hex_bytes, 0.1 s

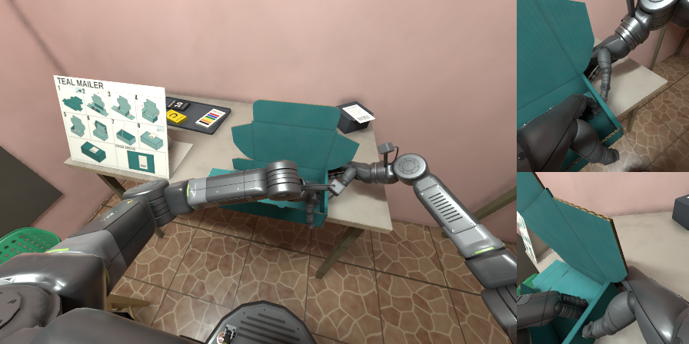R 194 501 379, -77 58 -26, -19 18 96, 89, tips 19 -5 125, 21 100 125, 4 99 126, -12 100 121, -28 99 105. L 155 519 291, 28 92 -28, -42 -15 -90, 77, tips 15 -2 125, 15 -96 125, 3 -94 125, -12 -91 122, -28 -92 108. Base. Head 14 46. Camera 1355, -1 76 65, 100 2 0

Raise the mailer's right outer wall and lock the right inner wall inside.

7E881E7C48327F37D14728008008008008008008008008008008008008008008007DF83780286481A78B1818038317F88037E67F38007EC7FF8007E38008027E77F3800800800800800
